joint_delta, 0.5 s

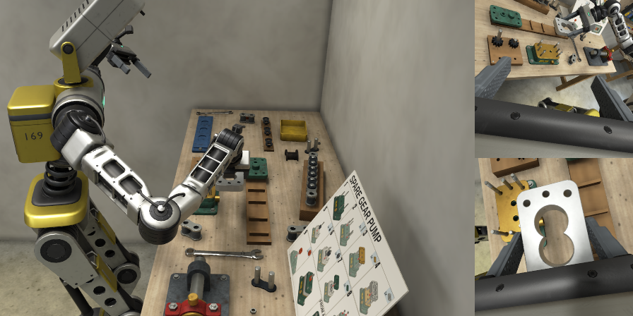R joints 51 49 -48 109 -94 73 -28, 452 -122 145, 16 59 -79, 97 -26 0, 81. L joints -23 50 85 143 -47 92 14, 220 271 349, 54 -70 -47, -59 -71 37, 110. Torso joints 422. Base. Camera 169 -1272 826, 23 85 -47, 97 -24 2

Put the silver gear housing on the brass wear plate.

R507405432620364501709490 L500500501501500500501500 B500500500
